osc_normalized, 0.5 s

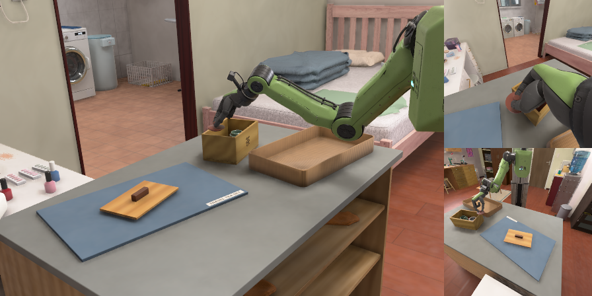R 652 -374 156, 54 20 -82, 34 -94 0, 5, tips 15 32 124, 16 61 126, 7 44 66, -10 42 59. Base. Camera 323 1035 608, 20 -91 -35, -98 -20 -5

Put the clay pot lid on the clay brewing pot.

[-0.070, -0.474, -0.142, 0.001, -0.001, -0.252, 1.00, 0.000, 0.000, 0.000, 0.000, 0.000, 0.000, 0.000, 0.000, 0.000, 0.000, 0.000, 0.000, 0.000, 0.000, 0.000]
